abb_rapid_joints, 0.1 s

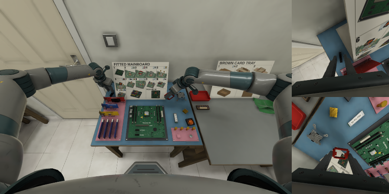R joints 76 45 -96 109 -114 60 30, 622 -176 116, 26 24 -94, -63 77 2, 65. L joints 78 41 -102 80 -102 57 -156, 717 293 57, 20 -7 -98, -35 -94 0, 29. Torso joints 804. Base. Head 0 52. Camera 132 0 721, 61 0 -79, 0 -100 0
T_ROB_R: MoveAbsJ [75.8,45.3,-95.8,108.6,-114.5,59.5,29.7], vmax, fine, tool0;
T_ROB_R: g_MoveTo 64.7;
T_ROB_L: MoveAbsJ [77.7,40.7,-102.1,80.2,-101.8,57.3,-156.1], vmax, fine, tool0;
T_ROB_L: g_MoveTo 29.5;
Set_torso [803.5];
Set_base [0.0,0.0,0.0];
Set_head [-0.1,51.9];

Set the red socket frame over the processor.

T_ROB_R: MoveAbsJ [77.2,40.9,-96.6,110.6,-106.9,60.1,13.7], vmax, fine, tool0;
T_ROB_R: g_MoveTo 54.7;
